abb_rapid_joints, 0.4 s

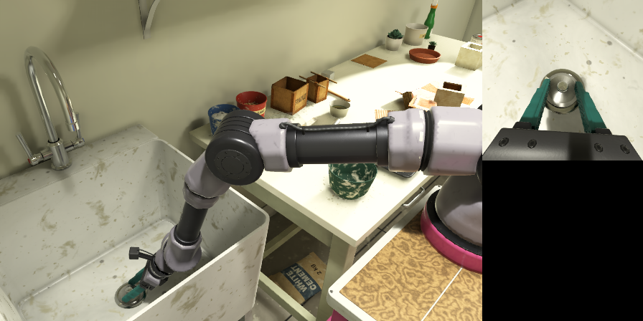R joints -32 95 -4 67 149 29 9, 854 300 24, 49 45 -75, 67 -74 0, 44. Camera 153 536 966, 59 -55 -59, -68 -73 0
MoveAbsJ [-31.6,95.3,-3.8,66.6,149.5,29.2,8.8], vmax, fine, tool0;
g_MoveTo 43.9;

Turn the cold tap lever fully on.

MoveAbsJ [-31.4,95.4,-3.7,66.4,149.3,29.1,8.8], vmax, fine, tool0;
g_MoveTo 44.0;
